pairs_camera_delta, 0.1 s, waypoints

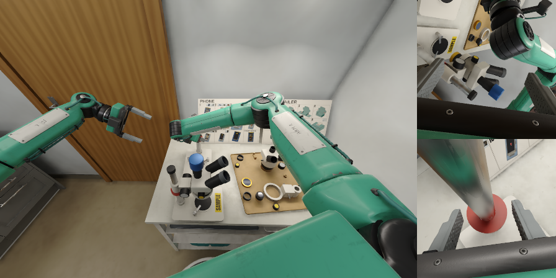R -63 -7 807, 35 15 92, 86 34 -39, 66. L -269 -41 574, 86 39 32, 50 -78 -38, 110. Base. Camera 687, 0 -73 -68

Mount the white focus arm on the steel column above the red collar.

R: position x=+0 y=-1 z=-2 rotation rx=+0.3 ry=-0.3 rz=+0.4 | L: position x=+0 y=+0 z=+0 rotation rx=+0.0 ry=-0.1 rz=+0.1 | base forward=+0 left=+0 turn_left=+0.0
